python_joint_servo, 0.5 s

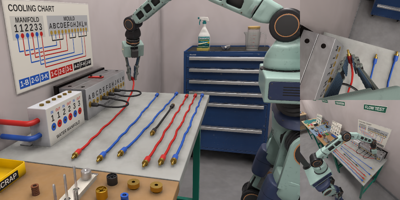R joints 10 59 -15 62 -1 45 42, 688 -285 110, 17 -30 -94, -85 -52 2, 16. Torso joints 432. Base. Camera 185 1081 398, 28 -92 -28, -96 -28 -3
arm.servo_j([0.182, 1.025, -0.266, 1.088, -0.024, 0.787, 0.739])
arm.gripper.move(0.016)
torso.move(0.432)
base.move(0.000, 0.000, 0.000)

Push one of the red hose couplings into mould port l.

arm.servo_j([0.413, 0.932, 0.032, 1.236, -0.098, 0.636, 0.137])
arm.gripper.move(0.000)
